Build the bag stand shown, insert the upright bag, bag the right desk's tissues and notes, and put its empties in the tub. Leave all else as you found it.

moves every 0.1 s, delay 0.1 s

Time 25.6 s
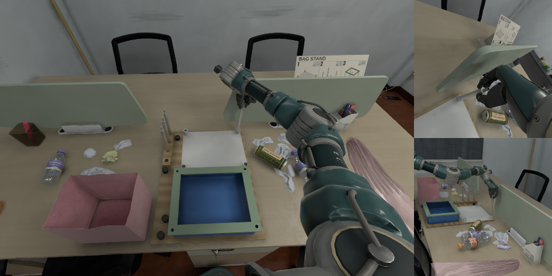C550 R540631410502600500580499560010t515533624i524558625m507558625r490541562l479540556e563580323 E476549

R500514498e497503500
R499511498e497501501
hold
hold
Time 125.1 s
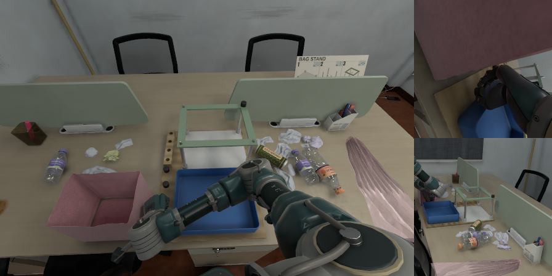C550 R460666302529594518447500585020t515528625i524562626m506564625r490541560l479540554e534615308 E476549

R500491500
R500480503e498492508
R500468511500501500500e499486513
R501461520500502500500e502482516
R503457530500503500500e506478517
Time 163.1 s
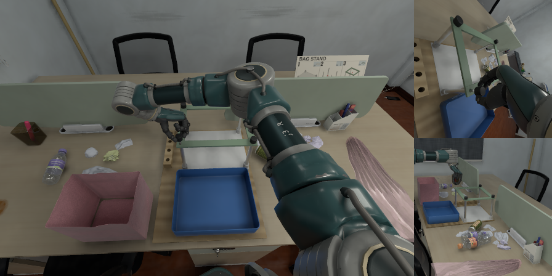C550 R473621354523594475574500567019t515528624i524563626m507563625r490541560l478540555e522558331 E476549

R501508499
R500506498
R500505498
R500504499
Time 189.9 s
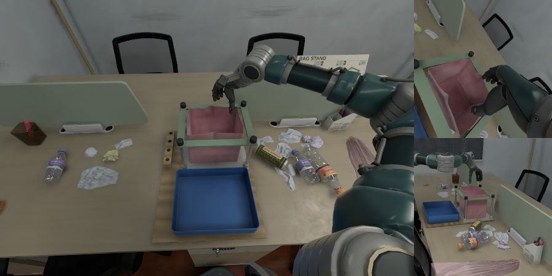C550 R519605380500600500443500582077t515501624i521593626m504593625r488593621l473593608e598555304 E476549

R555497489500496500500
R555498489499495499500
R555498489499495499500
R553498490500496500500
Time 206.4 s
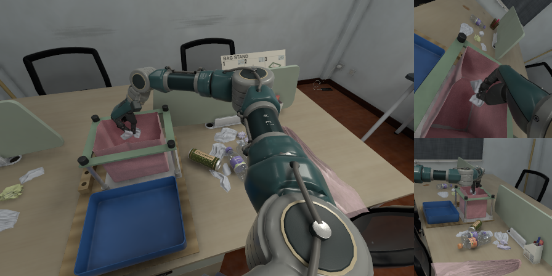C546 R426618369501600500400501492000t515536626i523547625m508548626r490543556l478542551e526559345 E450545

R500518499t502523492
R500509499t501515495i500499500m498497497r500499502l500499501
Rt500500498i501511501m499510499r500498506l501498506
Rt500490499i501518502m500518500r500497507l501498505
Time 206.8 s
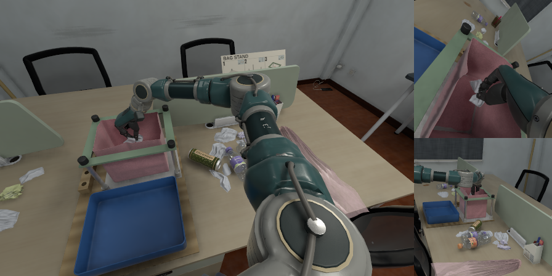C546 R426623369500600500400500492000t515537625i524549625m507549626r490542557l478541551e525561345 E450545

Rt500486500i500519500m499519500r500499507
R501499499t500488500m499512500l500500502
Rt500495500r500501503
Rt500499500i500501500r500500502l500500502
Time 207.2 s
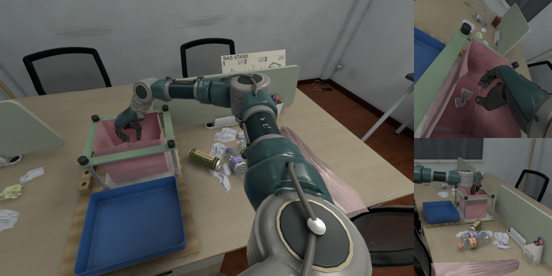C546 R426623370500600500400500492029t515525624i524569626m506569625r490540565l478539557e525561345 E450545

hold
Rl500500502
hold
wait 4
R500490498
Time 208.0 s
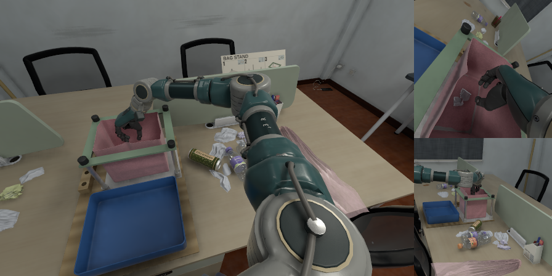C546 R426623370500600500400500492029t515525625i524568626m506569625r490540566l478539559e525561345 E450545

R500478498
R501463499
R503454499
R511448502500502500500e510479499
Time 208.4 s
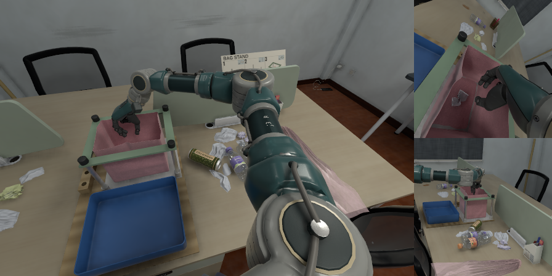C546 R427611370500600500400500492029t515525625i524568626m506569625r490540566l478539559e527557345 E450545

R521449506500505500500t500498500i500502500m500502500
R535458513500508500500t500494500i500506500m500506500
R545469517500510500500
R551476519500511500500
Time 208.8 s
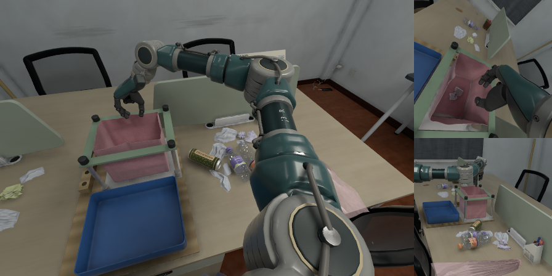C546 R437595374500600501400500500036t515522625i524572626m506572625r490540566l478539559e534552344 E450545

R553479519500512500500
R553485519500512500500
R554492520499512500500
R554502522499512499500
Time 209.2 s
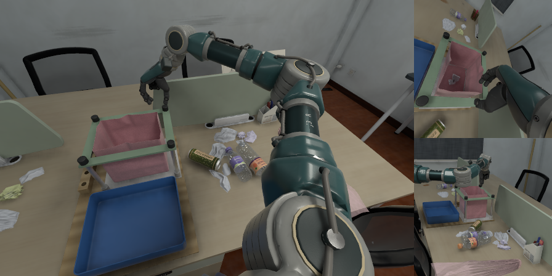C546 R460587383499600500402499519040t515519625i524574626m506575625r490540566l478539559e554552339 E450545

R553510522500511499500
R551519521500510499500
R548525520500510500500
R545531520500509500500
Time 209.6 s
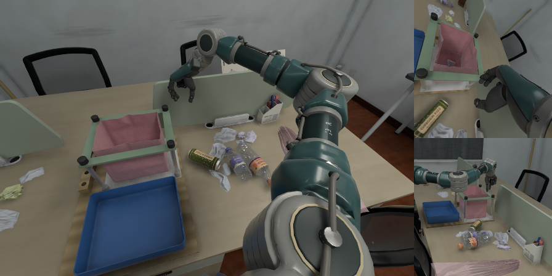C546 R479593391500600500405500531040t515519625i524574626m506575625r490540566l478539559e563555335 E450545

R543536519501508500500
R541539518501508500500
R539541517500508500500
R537542517500507500500
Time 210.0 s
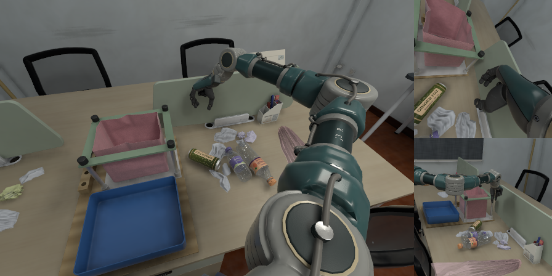C546 R498610401499600500410500544040t515519625i524574626m506575625r490540566l478539559e572557329 E450545

R537542517500507500500
R537542517500507499500
R537542516501508499500
R533542515501507500500
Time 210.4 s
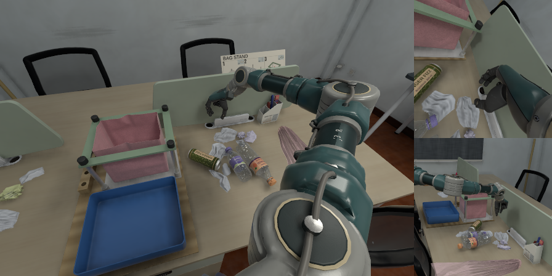C546 R511625407500600499414500551040t515519625i524574626m506575625r490540566l478539559e573558328 E450545

R528541512500506500500
R520536508
R512530504501502500500
R506521501e490503508
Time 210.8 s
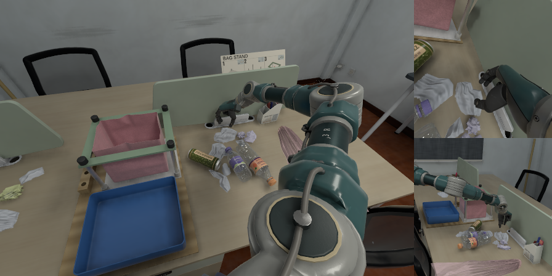C546 R521642412500600499418500557040t515519625i524574626m506575625r490540566l478539559e570560330 E450545

R502514499
hold
R500502498
hold
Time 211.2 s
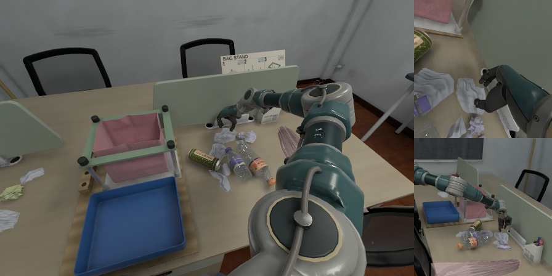C546 R523647413500600500418500557040t515519625i524574626m506575625r490540566l478539559e568561332 E450545

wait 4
R498498498
hold
R499498498
R500498498
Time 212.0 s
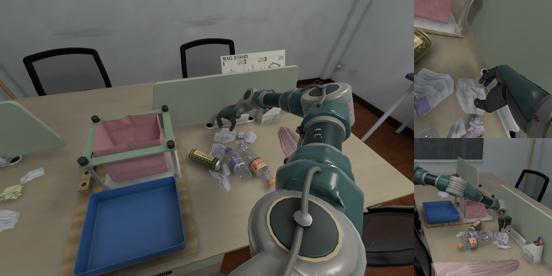C546 R522647413500600500418500557040t515519625i524574626m506575625r490540566l478539559e568562332 E450545

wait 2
R500505498
R500513498
R499521498
R499523498500501499500
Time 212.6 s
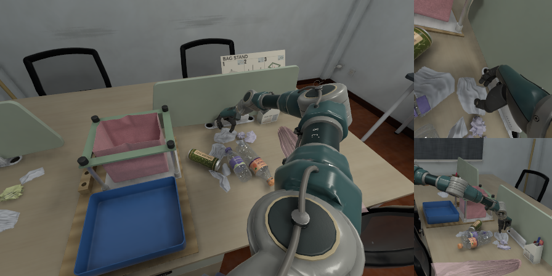C546 R522651413500600500418500557040t515519625i524574626m506575625r490540566l478539559e567562332 E450545

R500520498
R500515498
R500512498500500500500
R500510498
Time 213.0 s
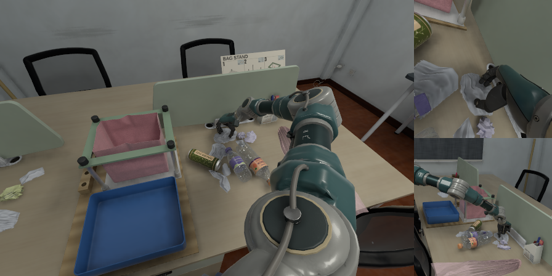C546 R522659413500600500419500558040t515519625i524574626m506575625r490540566l478539559e563566334 E450545

R500505498
R499501498
hold
Rt500504500i500496500m500497500
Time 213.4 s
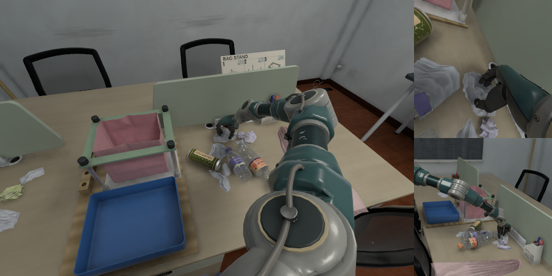C546 R522661413500600500419500558040t515519625i524574626m506575625r490540566l478539559e561568335 E450545

Rt500507500i500494500m500495500
Ri500494500
Rt500505500i500493500m500495500
Rt500505500i500493500m500495500
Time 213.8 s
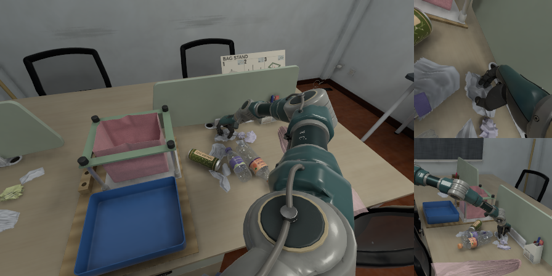C546 R522661413500600500419500558029t515525625i524569626m506570625r490540566l478539559e561568335 E450545

Rt500505500i500493500m500495500
Rt500505500i500493500m500495500
Rt500505500i500493500m500495500
Rt500505500i500493499m500495500
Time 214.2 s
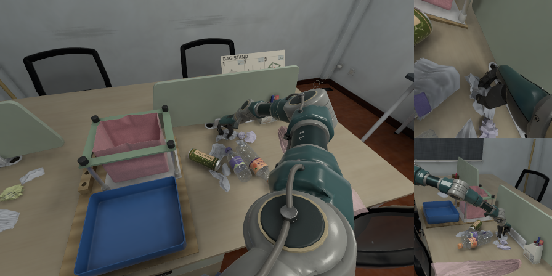C546 R522661413500600500419500558017t515530625i524561626m506564625r490540566l478539559e561568335 E450545

Rt500505500i500493499m500495500
Rt500505500i500493500m500495500
Rt500506500m500495500
Rt500506500i499494499m500495500
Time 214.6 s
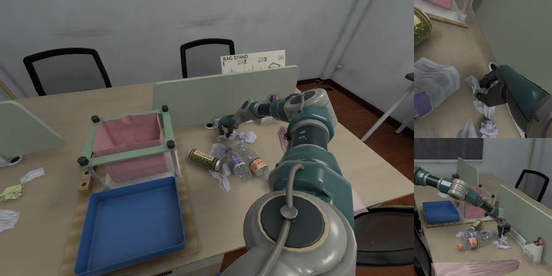C546 R522661413500600500419500558004t515536625i524553626m506558625r490540566l478539559e561568335 E450545

Rt500506500m500495500
Rt500507500i499496499m500495500
Rt500504499m500494500
Rm500494500
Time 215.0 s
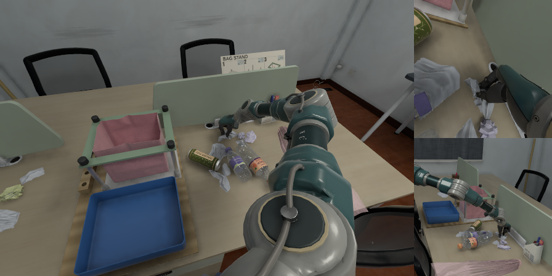C546 R522661413500600500419500558000t515539626i524550626m506553626r490540566l478539559e561568335 E450545

Rt501509497i499496499m500497498
Rt501516495i498494498m499496496r500500498l501500498
Rt502523492i497491497m499493495r500500497
R500499498t502524492l501501497
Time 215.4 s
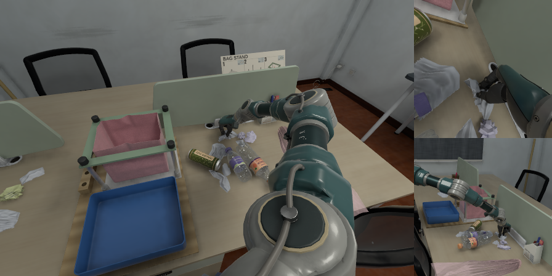C546 R522661413500600500419500558000t514539626i524550626m506552626r490540564l479539558e561568335 E450545

R500492498r500500497
R499482499r500500497l501500498e508497496
R497468498i496489496r500500497l500500498
R494459495r500500497l500500498
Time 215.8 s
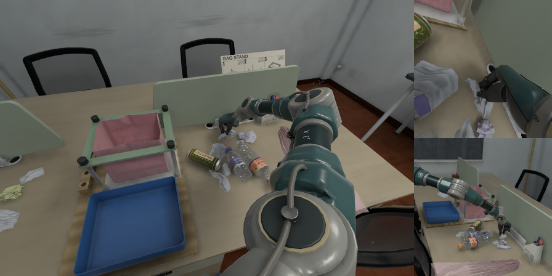C546 R522657413500600500419500558000t515541626i525550626m506552626r490540562l479540556e563566334 E450545

R487452492l500500498
R479451489r500501497l500501498
R472454486l500501498
R467458484l500501498
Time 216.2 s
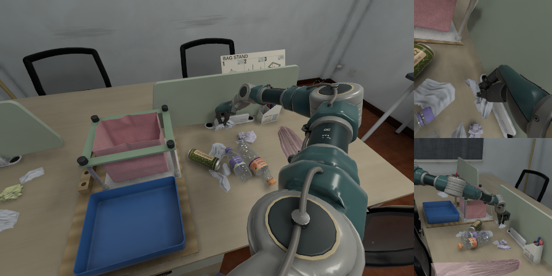C546 R516638410500600500419500558000t514540626i524550626m506552626r490540558l479541553e570560330 E450545

R465461483r500501498
R464461483
R464462482r499501499
R464463482r499502499
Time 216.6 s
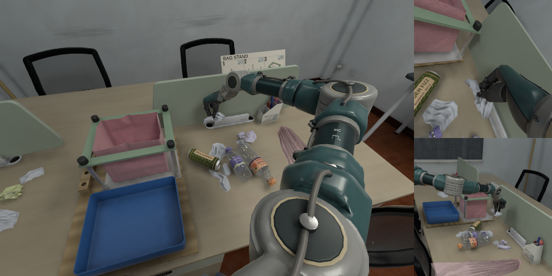C546 R502623404501600500419500558000t514540626i524550626m506552626r490541556l478541551e573558328 E450545

R466466483
R469469485
R475474487
R481479490
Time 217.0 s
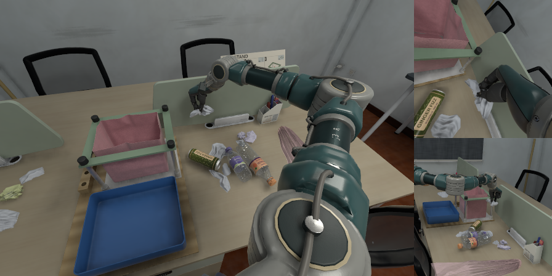C546 R489610398501600500419501558000t514540626i524550626m506552626r490543556l478541551e571558330 E450545

R487486492
R491491494
hold
hold
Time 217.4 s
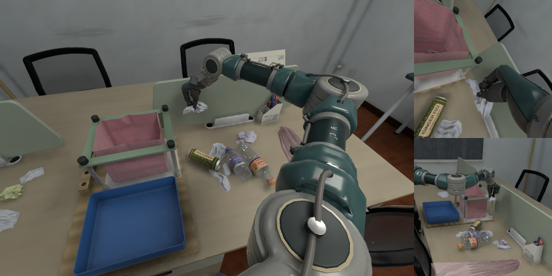C546 R484605396501600500419501558000t514540626i524550626m506552626r490543556l478541551e568557332 E450545

hold
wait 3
R501500499
hold
hold
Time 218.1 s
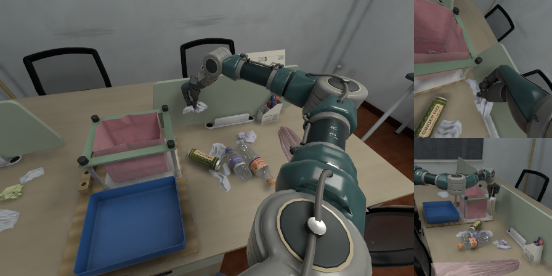C546 R484605396501600500419501558000t514540626i524550626m506552626r490543556l478541551e568557332 E450545

hold
R491496494
R482493490
R468489484
R460487480
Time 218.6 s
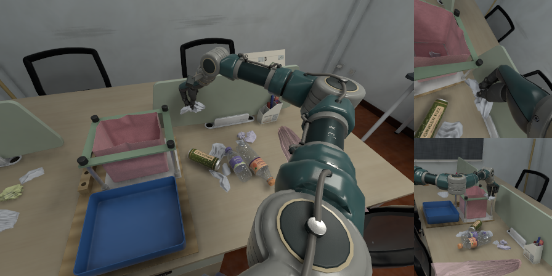C546 R480604394500600500419501558000t514540626i524550626m506552626r490543556l478541551e567557333 E450545

R452486476
R449486475
R447488474
R446491474500500501500
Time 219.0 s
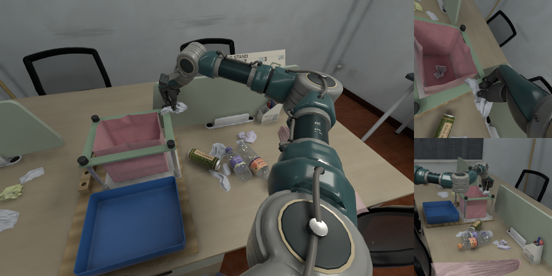C546 R462599386501600500419501558000t514540626i524550626m506552626r490543556l478541551e557557338 E450545

R446495473
R447499473
R451509476
R457521479501499501500
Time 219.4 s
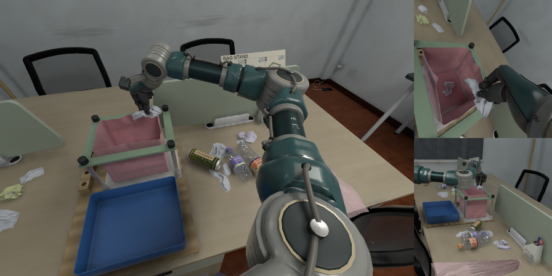C546 R441597376500600500419500558000t514540626i524550626m506552626r490543556l478541551e541558343 E450545

R469533484e477495504
R480540489e483496502
R491540494
R497540496
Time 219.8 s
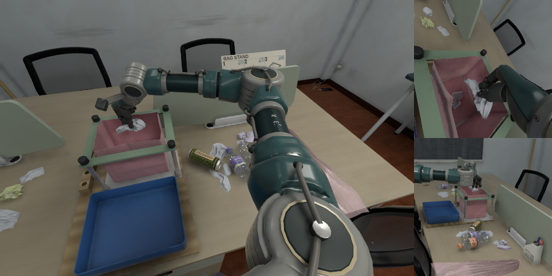C546 R427608370500600500418499558000t514540626i524550626m506552626r490543556l478541551e530557345 E450545

R500531499
R500523499t503522492i497490496
R500512498t502513495i499496499m500497497r500499502l500500501
Rt501497498i500509501m500508499r500499503l501498505
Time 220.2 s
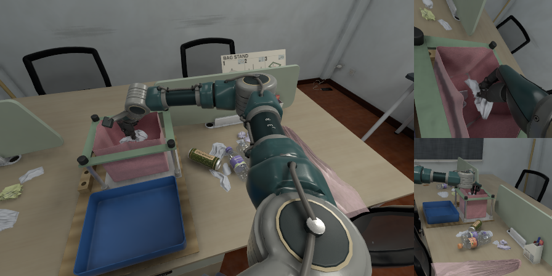C546 R426621369499600500418499558000t514540626i524550626m506552626r490543556l478541551e529562345 E450545

Rt501487498i500517501m500515499r500498508
Rt501484499i501518500m500516500r500499505l501498506
Ri500515499m500510500l500499504
R500499499t500494500i499506498r500500502l500500503
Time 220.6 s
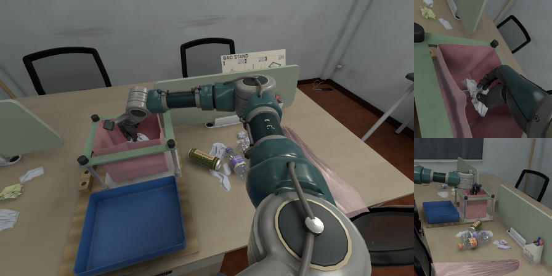C546 R426623369499600500418499558018t515531624i524562627m506565625r490541562l479539556e529562345 E450545

Rt500499500r500500502
Rr500500502
Rr500500502
hold
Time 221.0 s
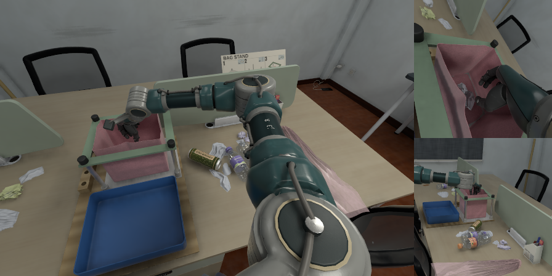C546 R426622369499600500418499558029t515525624i523568625m506569625r490541565l478539559e529562345 E450545

Rr500499501
hold
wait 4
R500490499
R500480499
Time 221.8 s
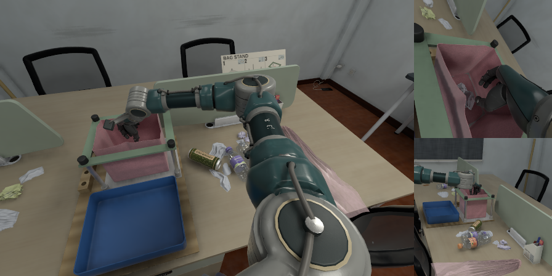C546 R426622369499600500418499558029t515525624i523568625m506569625r490540566l479539559e529562345 E450545

R501466499
R503458499
R508452502500498499500e507482500
R517454504500495498500t500502500i501499500m500498500
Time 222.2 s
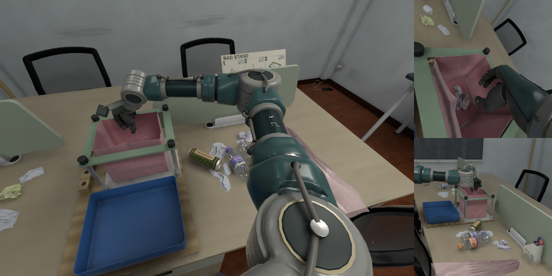C546 R427608370499600501418499557029t515525624i523568625m506569625r490540566l479539559e530559345 E450545

R531463509499491498500i500501500m500499500
R543476513499488497500t500507499i500498500m500497500r500500498l500500499
R550486516499486496500t500499500i500500501m500501500r500501500l501500500
R552495515499486496500t500505499i500498500m500498500r500500499l500500499
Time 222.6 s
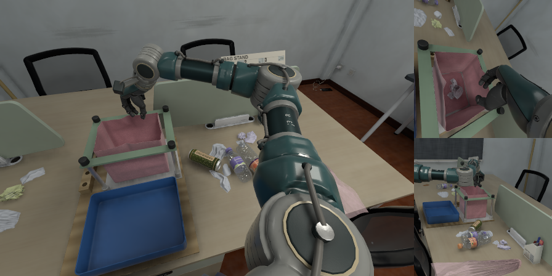C546 R440597374503600500411502546023t515529624i523568625m506567625r490540565l478539559e539555344 E450545

R553503514499487497500t500498500i500499500r500500501l500500501
R553509514500489497500t500502500i500498500m500499500
R552514514500489497500t501508498i500495499m500496499r500500498l501500498
R551518513499490497500t501514496i499493498m500494498r500500497
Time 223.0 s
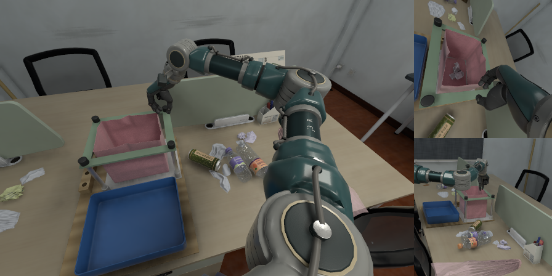C546 R462598381507600500405507530021t515530624i524566625m506566625r490540566l478539560e553556339 E450545

R550520512499491498500t500497501i500501500m500501501r500500501l501500500
R550521512500491498500r500500502l500500502
R550523511500491497500
R549524511500492497500m500501500
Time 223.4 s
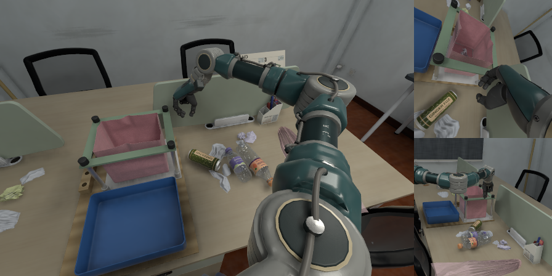C546 R482607386510600500402509517020t515530624i523565625m506566625r490540566l479539559e564558334 E450545

R549525511500492498500
R549525511500492498500
R549525511499492498500
R548525511499492498500
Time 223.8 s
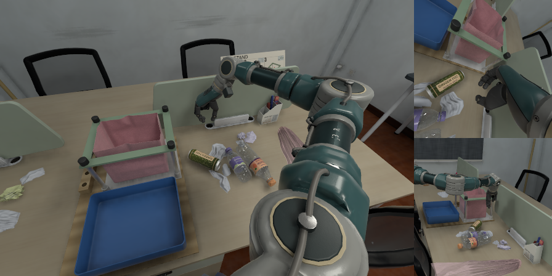C546 R502617391512599501401512505023t515528624i524566625m506566625r490540566l479539560e571558330 E450545

R548525511500492498500
R549524511500492497500
R549525511500492497500
R547526510500492498500
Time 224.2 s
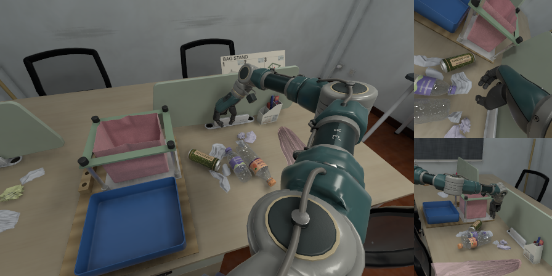C546 R522628396515599501401515494023t515528624i524566625m506566625r490540566l479539560e573558328 E450545

R542527509500493498500
R536528507500494498500
R525527505
R516524502500498499500
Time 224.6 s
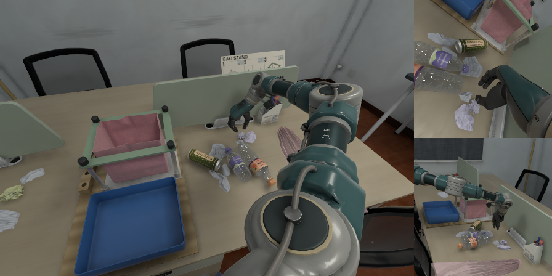C546 R538639400517599502403517485023t515528624i524566625m506566625r490540566l479539560e570561330 E450545

R507518500
R502512499
R500506498
hold
